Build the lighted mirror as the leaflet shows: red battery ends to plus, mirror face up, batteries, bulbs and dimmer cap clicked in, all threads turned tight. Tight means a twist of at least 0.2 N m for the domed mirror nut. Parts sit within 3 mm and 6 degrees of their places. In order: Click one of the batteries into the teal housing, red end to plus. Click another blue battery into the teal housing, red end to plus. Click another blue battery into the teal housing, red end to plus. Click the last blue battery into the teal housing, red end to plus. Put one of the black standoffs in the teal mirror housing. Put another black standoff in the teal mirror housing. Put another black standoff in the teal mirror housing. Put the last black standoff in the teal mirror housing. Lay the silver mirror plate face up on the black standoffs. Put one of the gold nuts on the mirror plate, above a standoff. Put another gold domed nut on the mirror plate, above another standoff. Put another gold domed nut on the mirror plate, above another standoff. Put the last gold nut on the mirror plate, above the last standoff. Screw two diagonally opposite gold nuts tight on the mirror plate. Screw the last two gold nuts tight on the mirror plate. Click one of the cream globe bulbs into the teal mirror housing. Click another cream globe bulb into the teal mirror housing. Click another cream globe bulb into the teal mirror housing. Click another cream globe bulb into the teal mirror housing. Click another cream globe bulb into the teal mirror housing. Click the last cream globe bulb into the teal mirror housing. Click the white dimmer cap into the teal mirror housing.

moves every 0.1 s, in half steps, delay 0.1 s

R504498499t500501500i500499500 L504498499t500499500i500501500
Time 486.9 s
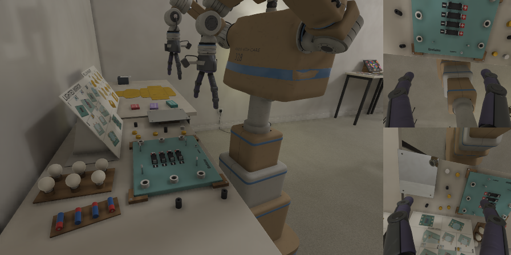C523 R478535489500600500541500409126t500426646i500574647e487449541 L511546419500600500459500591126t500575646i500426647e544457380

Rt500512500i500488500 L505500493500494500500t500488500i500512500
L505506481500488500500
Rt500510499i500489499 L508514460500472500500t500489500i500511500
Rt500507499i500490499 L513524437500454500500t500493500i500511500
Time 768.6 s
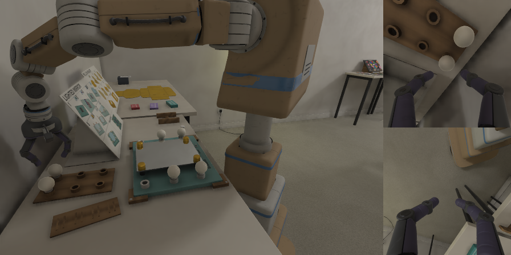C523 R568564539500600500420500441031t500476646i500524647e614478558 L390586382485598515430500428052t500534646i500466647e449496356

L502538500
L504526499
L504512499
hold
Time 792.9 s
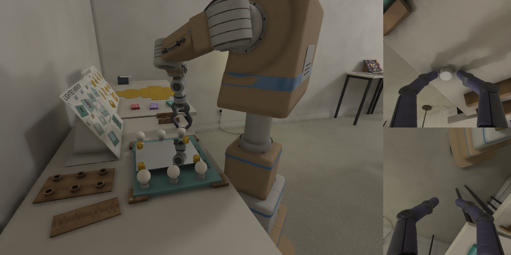C523 R568564539500600500420500441031t500476646i500524647e614478558 L487602493505598520403500524034t500526646i500475646e478510430

Lt500495500i500504500
Lt500495500i500504500
Lt500495500i500504500
Lt500495500i500504500
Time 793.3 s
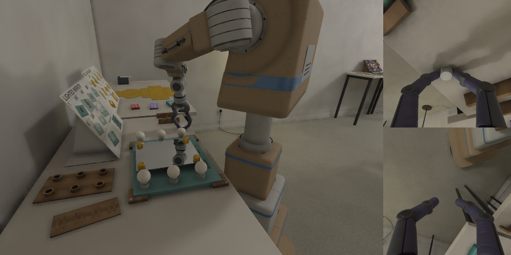C523 R568564539500600500420500441031t500476646i500524647e614478558 L487602493505598520403500524022t500519646i500480646e478510430

Lt500498500i500501500
Lt500496498i500506498
Lt500492496i500513495
Lt500489495i500518493
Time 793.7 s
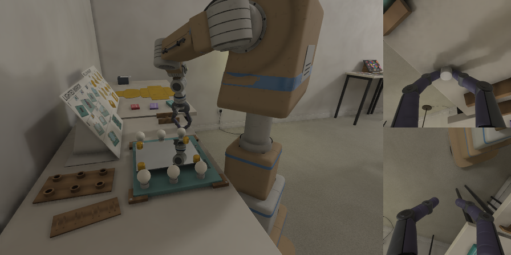C523 R568564539500600500420500441031t500476646i500524647e614478558 L487602493505598520403500524020t500517646i500481646e478510430

L501490496
L501476496
L504456485500510500500t500489496
L509436466500528500500
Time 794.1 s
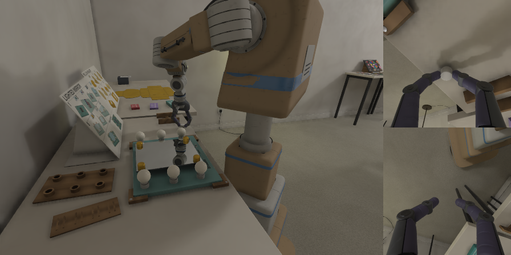C523 R568564539500600500420500441031t500476646i500524647e614478558 L487598492505598520404500527018t500517645i500482646e476507429

L517430437500544500500e442446460
L527444405500554500500e436452447
L534464382498560498500
L537480376498560498500
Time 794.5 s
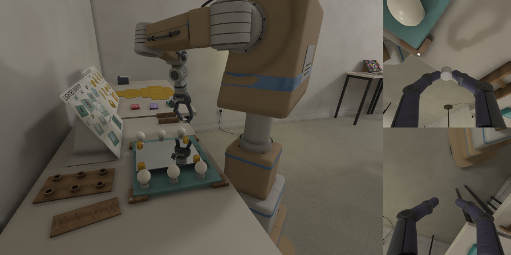C523 R568564539500600500420500441031t500476646i500524647e614478558 L492586474511598517420499560018t500516645i500482646e462498417

L536490374498560498500
L536496372498560498500
L537502376498558498500
L534508388498552498500
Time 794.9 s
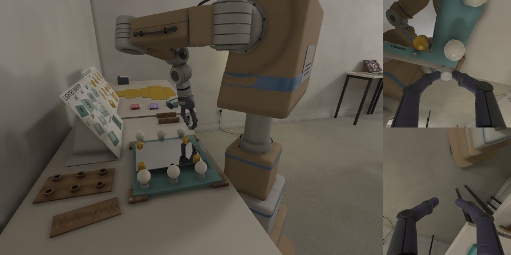C523 R568564539500600500420500441031t500476646i500524647e614478558 L500586449517598511451499587018t500516645i500482646e454496404

L528512411498542498500
L516518443498530498500
L508516473498518498500
L504508487
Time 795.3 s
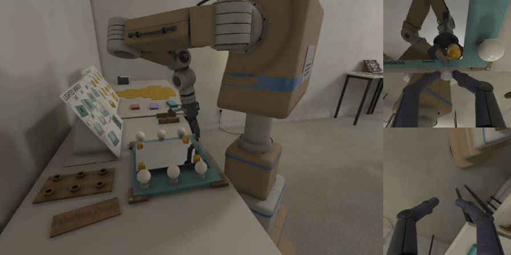C523 R568564539500600500420500441031t500476646i500524647e614478558 L503589436520598506472500596018t500516645i500482646e452499400

hold
hold
hold
L498510500
L498522502
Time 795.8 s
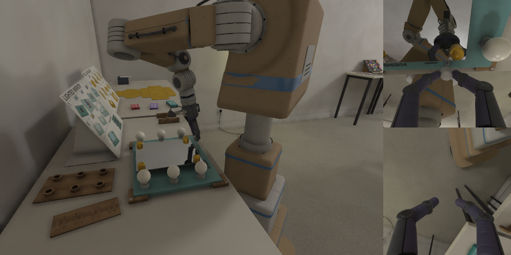C523 R568564539500600500420500441031t500476646i500524647e614478558 L504589435520598505473500596018t500516645i500482646e453500400

L498524500
L500518498
L500514498
L502512498
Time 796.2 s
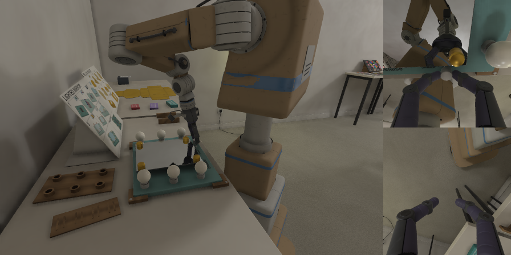C523 R568564539500600500420500441031t500476646i500524647e614478558 L503594436520598505473501596018t500516645i500482646e453503400

L502510498
L500506498
L499502496
hold
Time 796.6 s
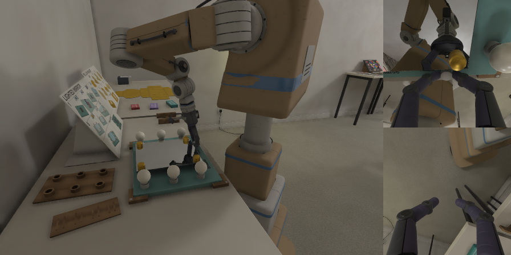C523 R568564539500600500420500441031t500476646i500524647e614478558 L503597436520598505473500596018t500516645i500482646e453505400

hold
hold
hold
hold
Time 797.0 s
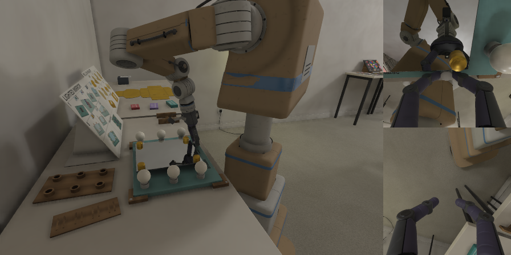C523 R568564539500600500420500441031t500476646i500524647e614478558 L503597436520598505473500596018t500516645i500482646e453505400

L500500498
hold
hold
hold
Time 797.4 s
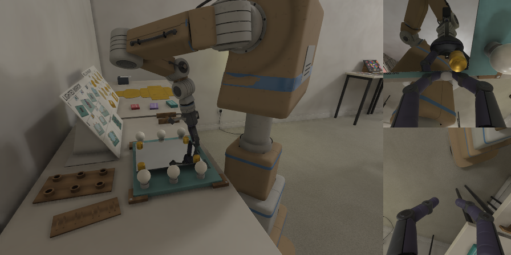C523 R568564539500600500420500441031t500476646i500524647e614478558 L503597436520598505473500596018t500516645i500482646e453505400

L500500498t500483493i500527488
L500502498t500475487i500537479
L500506498t500474487i500538478
L500510498i500538478
L499512496
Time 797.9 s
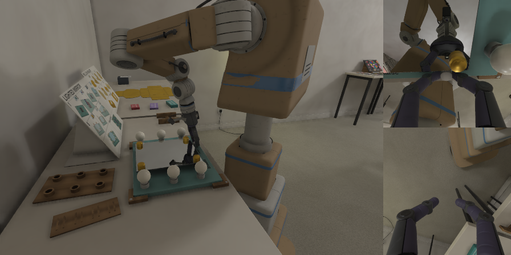C523 R568564539500600500420500441031t500476646i500524647e614478558 L503597436520598505473500596017t500515645i500482645e453506400

L499516496
Le503504504
Lt500474486
L497504496
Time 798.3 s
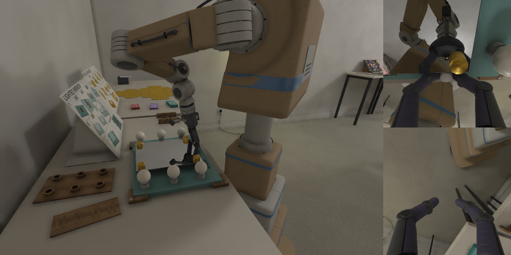C523 R568564539500600500420500441031t500476646i500524647e614478558 L503598436520598506473500596017t500515645i500482645e454505400

L497496496
L497492496
L499490496
hold
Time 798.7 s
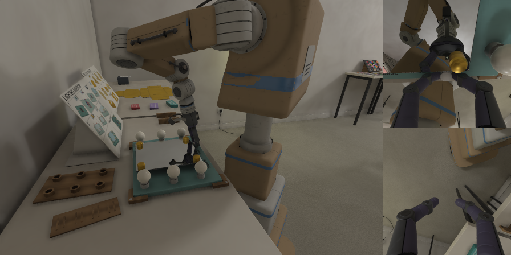C523 R568564539500600500420500440031t500476646i500524647e614478558 L503597436520598505473500596017t500515645i500482645e453505400

L500492498
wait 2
Lt500480490i500530485
L498488498t500493497i500511496
L498480498t500501500i500499500
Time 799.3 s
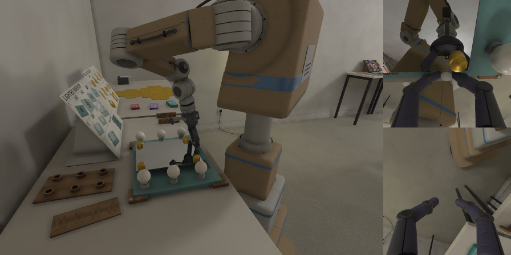C523 R568564539500600500420500441031t500476646i500524647e614478558 L503597436520598505473500596018t500516645i500482646e453504400

L500470498t500503500i500497500
L502456498t500504500i500496500
L501444496t500505500i500497500
L502428498t500504500i500498500
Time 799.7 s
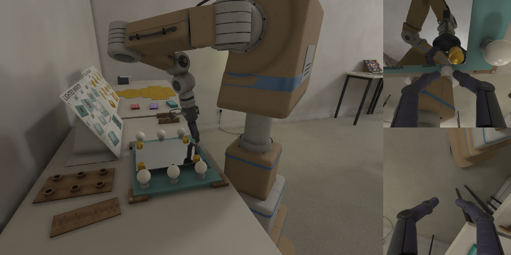C523 R568564539500600500420500441031t500476646i500524647e614478558 L503589436520598506473500596025t500520645i500479646e452498400

L500420498t500503501i500498501
L502420498t500502501
L501426496t500502501
L501444496t500501500
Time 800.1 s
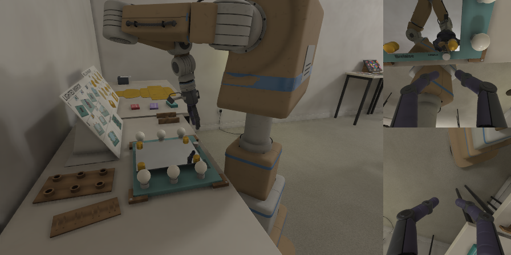C523 R568564539500600500420500441031t500476646i500524647e614478558 L503572436520598506473500596030t500523646i500477647e452486398

L500464498
L502484498
L502494498500500500500
L502498498
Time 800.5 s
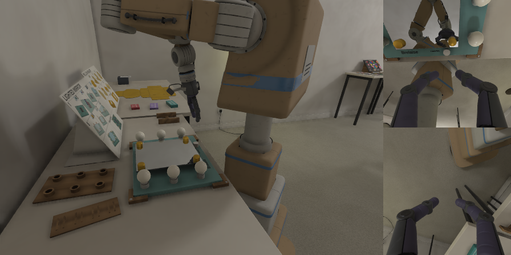C523 R568564539500600500420500441031t500476646i500524647e614478558 L503568436520598506473500596031t500524646i500477647e452482398

hold
hold
hold
hold
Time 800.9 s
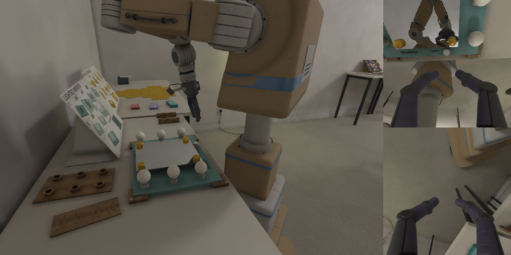C523 R568564539500600500420500441031t500476646i500524647e614478558 L503568436520598506473500596031t500524646i500477647e452482398

hold
hold
hold
hold
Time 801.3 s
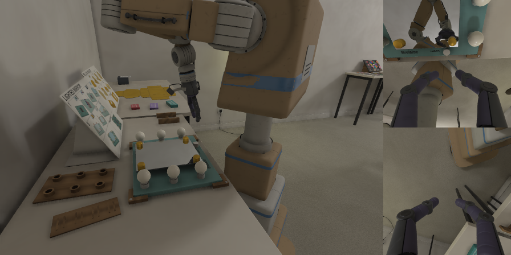C523 R568564539500600500420500441031t500476646i500524647e614478558 L503568436520598506473500596031t500524646i500477647e452482398

done
